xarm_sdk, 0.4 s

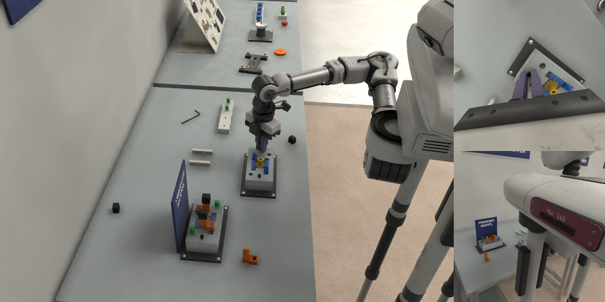R 579 -209 68, -1 0 -100, -81 58 0, 9. Base. Camera 474 860 952, 15 -75 -64, -98 -20 0
arm.set_servo_cartesian([578.8, -209.2, 68.2, 179.8, -0.3, -125.6])
arm.set_gripper_position(70)
base.move(0.0, 0.0, 0.0)

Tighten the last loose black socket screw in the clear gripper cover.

arm.set_servo_cartesian([579.5, -209.6, 68.2, 180.0, -0.5, -137.8])
arm.set_gripper_position(167)
base.move(0.0, -0.2, 0.0)
